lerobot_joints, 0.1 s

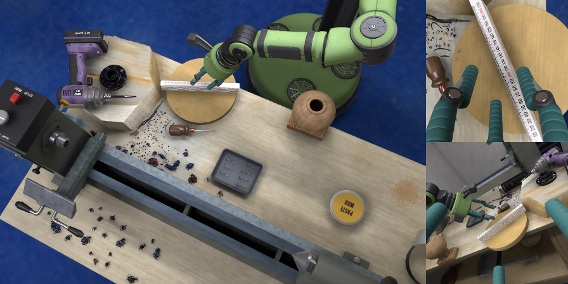R joints 4 13 -9 138 -127 57 -21, 455 -24 1122, 62 78 -7, 78 -63 -1, 102. L joints 88 66 -103 100 -102 47 16, 562 305 963, 46 -19 -87, -38 -93 0, 47. Torso joints 785. Camera 637 826 1991, -4 -31 -95, -95 32 -6
{"right_j1.pos": 4.0, "right_j2.pos": 13.3, "right_j3.pos": -9.5, "right_j4.pos": 137.7, "right_j5.pos": -126.7, "right_j6.pos": 56.7, "right_j7.pos": -20.7, "right_grip.pos": 100, "left_j1.pos": 88.1, "left_j2.pos": 66.1, "left_j3.pos": -102.9, "left_j4.pos": 100.1, "left_j5.pos": -101.8, "left_j6.pos": 46.6, "left_j7.pos": 16.4, "left_grip.pos": 46, "t1.pos": 785.4}

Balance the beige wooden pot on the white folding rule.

{"right_j1.pos": 3.9, "right_j2.pos": 13.2, "right_j3.pos": -9.5, "right_j4.pos": 137.8, "right_j5.pos": -126.9, "right_j6.pos": 56.8, "right_j7.pos": -20.5, "right_grip.pos": 100, "left_j1.pos": 92.3, "left_j2.pos": 76.7, "left_j3.pos": -100.0, "left_j4.pos": 108.9, "left_j5.pos": -98.1, "left_j6.pos": 52.1, "left_j7.pos": 16.5, "left_grip.pos": 46, "t1.pos": 785.3}
